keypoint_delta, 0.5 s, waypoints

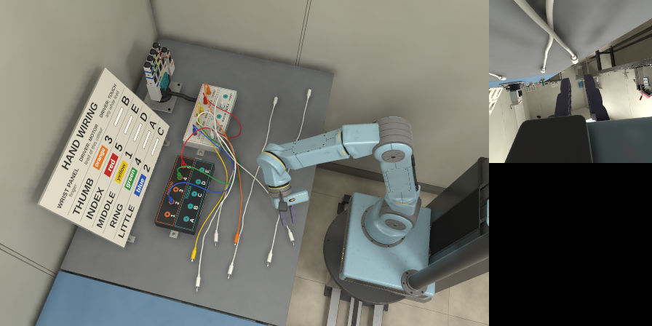R 142 1245 407, 21 64 -74, 96 1 28, 19. Base. Camera 1296, 1 90 43, 100 -1 0

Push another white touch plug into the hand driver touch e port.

R510530472500500500500500500 B500500500
